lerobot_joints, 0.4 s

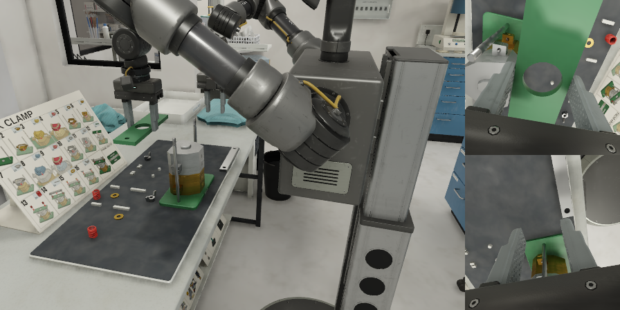R joints 130 34 -113 129 -70 26 90, 417 -223 1031, 0 1 -100, -100 -5 0, 40. L joints 129 11 -113 97 -69 36 88, 510 88 1074, 0 -2 -100, 100 5 0, 58. Torso joints 679. Base. Camera 46 827 1386, 26 -87 -43, -96 -28 0
{"right_j1.pos": 129.9, "right_j2.pos": 33.9, "right_j3.pos": -112.5, "right_j4.pos": 128.5, "right_j5.pos": -69.9, "right_j6.pos": 26.0, "right_j7.pos": 89.7, "right_grip.pos": 36, "left_j1.pos": 128.5, "left_j2.pos": 10.5, "left_j3.pos": -113.0, "left_j4.pos": 96.6, "left_j5.pos": -69.2, "left_j6.pos": 35.6, "left_j7.pos": 88.4, "left_grip.pos": 53, "t1.pos": 678.8, "forward.pos": 0.0, "left.pos": 0.0, "turn_left.pos": 0.0}

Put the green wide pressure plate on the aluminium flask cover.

{"right_j1.pos": 125.9, "right_j2.pos": 45.7, "right_j3.pos": -119.7, "right_j4.pos": 131.7, "right_j5.pos": -71.9, "right_j6.pos": 16.0, "right_j7.pos": 78.6, "right_grip.pos": 36, "left_j1.pos": 129.0, "left_j2.pos": 2.4, "left_j3.pos": -104.0, "left_j4.pos": 102.4, "left_j5.pos": -68.4, "left_j6.pos": 35.3, "left_j7.pos": 105.3, "left_grip.pos": 44, "t1.pos": 679.8, "forward.pos": 0.0, "left.pos": 0.0, "turn_left.pos": 0.0}
